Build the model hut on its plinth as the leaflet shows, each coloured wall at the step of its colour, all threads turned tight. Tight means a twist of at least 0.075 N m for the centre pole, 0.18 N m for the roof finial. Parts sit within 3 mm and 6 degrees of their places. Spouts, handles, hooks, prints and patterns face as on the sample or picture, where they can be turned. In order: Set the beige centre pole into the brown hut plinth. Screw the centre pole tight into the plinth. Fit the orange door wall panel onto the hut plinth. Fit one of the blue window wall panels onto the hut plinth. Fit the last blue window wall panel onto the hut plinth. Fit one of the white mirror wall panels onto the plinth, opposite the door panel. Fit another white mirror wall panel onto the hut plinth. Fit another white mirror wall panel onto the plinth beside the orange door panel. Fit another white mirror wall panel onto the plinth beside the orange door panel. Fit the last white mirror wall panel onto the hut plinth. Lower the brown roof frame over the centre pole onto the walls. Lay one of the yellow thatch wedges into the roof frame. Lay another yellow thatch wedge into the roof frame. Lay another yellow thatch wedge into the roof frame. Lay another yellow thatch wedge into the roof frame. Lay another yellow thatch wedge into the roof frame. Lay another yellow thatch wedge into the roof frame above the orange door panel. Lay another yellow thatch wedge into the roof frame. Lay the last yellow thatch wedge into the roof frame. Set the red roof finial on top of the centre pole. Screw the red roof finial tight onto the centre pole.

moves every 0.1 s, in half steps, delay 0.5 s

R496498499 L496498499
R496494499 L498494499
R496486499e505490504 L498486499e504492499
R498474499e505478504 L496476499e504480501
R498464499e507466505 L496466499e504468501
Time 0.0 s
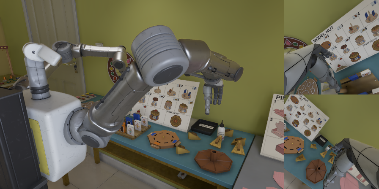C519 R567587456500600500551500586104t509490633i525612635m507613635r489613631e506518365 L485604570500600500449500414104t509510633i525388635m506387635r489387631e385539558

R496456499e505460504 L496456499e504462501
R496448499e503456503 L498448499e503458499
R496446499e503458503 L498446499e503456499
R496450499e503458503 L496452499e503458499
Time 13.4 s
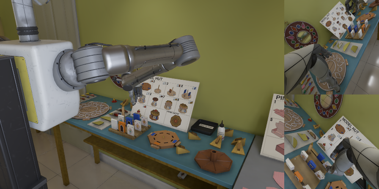C519 R484614546499600499534501594018t515526634i516575635m506547580r489544571e541530464 L373606585500600500409500459104t509510633i525388635m506387635r489387631e289505537

R471510534501510498500
R482506519500506500500
hold
R501500498
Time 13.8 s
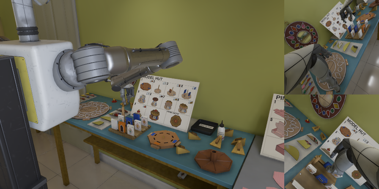C519 R473619559499600500544501590018t515527635i517575636m506547580r489543571e527536482 L373606585500600500409500459104t509510633i525388635m506387635r489387631e289505537

hold
hold
R499498497
hold
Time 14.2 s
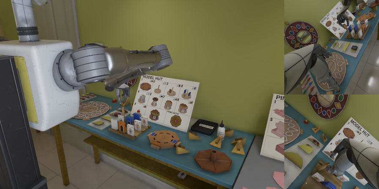C519 R466622567499600500552501586018t515527634i517575635m507547580r489543571e518540490 L373606585501600500409500459104t509510633i525388635m506387635r489387631e289505537

R498502495501500498500
R493508489502498494500
R495520490
R498532495
R501534498e490522505
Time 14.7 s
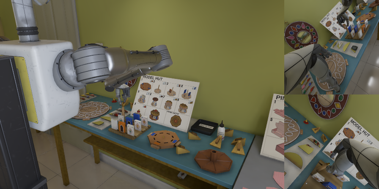C519 R466622567499600500552500586018t515527634i517575635m507547580r489543571e518541490 L374606585501600500409500459104t509510633i525388635m506387635r489387631e289505537

R501530496e490520505
R501524496e493518502
R501520496e493518502
R501510498e495510502
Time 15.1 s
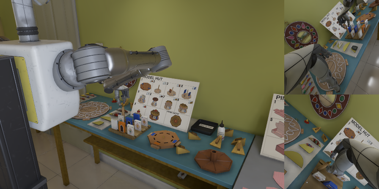C519 R465624566502600501551498586018t515527634i517575635m507547580r489543571e517542491 L373606585501600500409501459104t509510633i525388635m506387635r489387631e289505537

hold
hold
hold
hold
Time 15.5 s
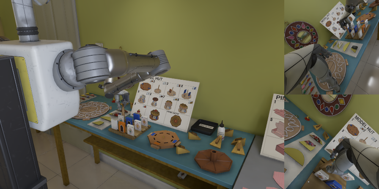C519 R465631566502600501551499586018t515527634i517575635m507547580r489543571e516547491 L373606585501600500409500459104t509510633i525388635m506387635r489387631e289505537

hold
R501498496
hold
R501498496
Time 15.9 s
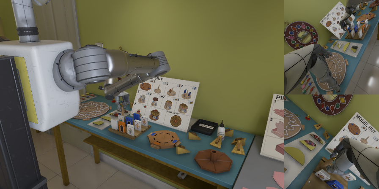C519 R465633566502600501551498586018t515527634i517575635m507547580r489543571e516548491 L373606585501600500409501459104t509510633i525388635m506387635r489387631e289505537

hold
hold
Rt500502500
Rt501506500i500496500
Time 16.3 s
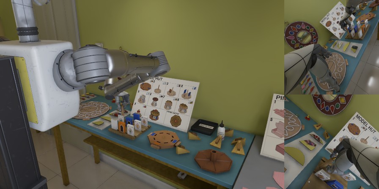C519 R465633566502600501551498586018t515527634i517575635m507547580r489543571e516548491 L373606585501600500409501459104t509510633i525388635m506387635r489387631e289505537

hold
Rt501505500i500495500
Rt501505500i500495500
Rt501505500i500495500
